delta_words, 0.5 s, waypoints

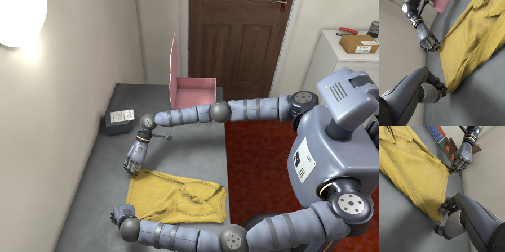R -225 1057 797, -28 96 -2, -19 -7 -98, 34, tips 15 22 124, 21 71 125, 4 71 125, -13 72 122, -27 74 110. L -239 1038 526, -38 92 3, 10 7 -99, 0, tips 13 -45 124, 20 -54 127, 4 -49 125, -12 -47 122, -27 -49 109. Base. Camera 1879, 1 70 71, 100 -1 0

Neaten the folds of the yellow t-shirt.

R down 5 tipaway 0 open 1t500500500i500500500m500500500r500500500l500500500 Lt504483493i499515494m500503498r500499500l500499500 B500500500
